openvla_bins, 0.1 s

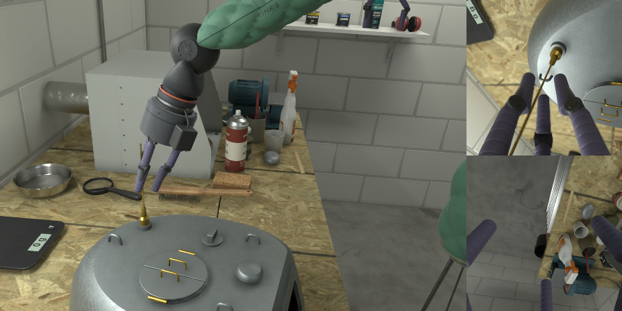R 384 -343 1059, -5 90 42, -75 24 -61, 102. L -153 45 691, -39 86 34, 91 30 29, 25. Camera 587, 6 -90 -42

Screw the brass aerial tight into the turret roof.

128 128 128 128 128 128 255 128 135 132 128 126 133 63
